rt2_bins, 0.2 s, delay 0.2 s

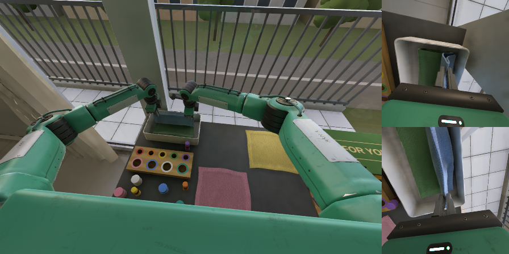R 676 58 113, 14 -1 -99, 99 -5 14, 6. L 683 258 111, 13 -1 -99, 99 -5 13, 6. Base. Head 5 52. Camera 131 8 722, 61 5 -79, 9 -100 0

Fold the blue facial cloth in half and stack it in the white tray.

0 122 128 121 128 128 128 238 121 129 121 128 128 130 237 128 128 128 128 128
